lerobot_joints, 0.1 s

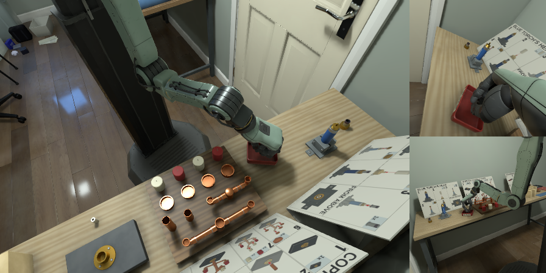R joints -3 4 106 19 -79 -30, 570 108 43, -1 0 -100, 82 57 -1, 0, tips 20 45 148, 31 65 150, 7 63 149, -13 51 67. Torso joints 656. Base. Camera 733 -257 689, -44 34 -83, 69 72 -6
{"j1.pos": -3.1, "j2.pos": 4.5, "j3.pos": 106.3, "j4.pos": 18.8, "j5.pos": -79.2, "j6.pos": -30.0, "grip.pos": 0, "thumb_x.pos": 19.7, "thumb_y.pos": 44.5, "thumb_z.pos": 147.8, "index_x.pos": 31.2, "index_y.pos": 64.8, "index_z.pos": 150.1, "middle_x.pos": 7.5, "middle_y.pos": 63.4, "middle_z.pos": 148.9, "ring_x.pos": -13.5, "ring_y.pos": 51.4, "ring_z.pos": 67.1, "t1.pos": 656.2, "forward.pos": 0.0, "left.pos": 0.0, "turn_left.pos": 0.0}

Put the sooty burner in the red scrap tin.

{"j1.pos": -3.1, "j2.pos": 3.9, "j3.pos": 104.9, "j4.pos": 18.9, "j5.pos": -77.0, "j6.pos": -30.8, "grip.pos": 0, "thumb_x.pos": 20.7, "thumb_y.pos": 52.3, "thumb_z.pos": 145.5, "index_x.pos": 29.9, "index_y.pos": 60.1, "index_z.pos": 148.5, "middle_x.pos": 7.4, "middle_y.pos": 60.3, "middle_z.pos": 147.5, "ring_x.pos": -13.4, "ring_y.pos": 51.4, "ring_z.pos": 67.0, "t1.pos": 656.3, "forward.pos": 0.1, "left.pos": 0.0, "turn_left.pos": 0.0}
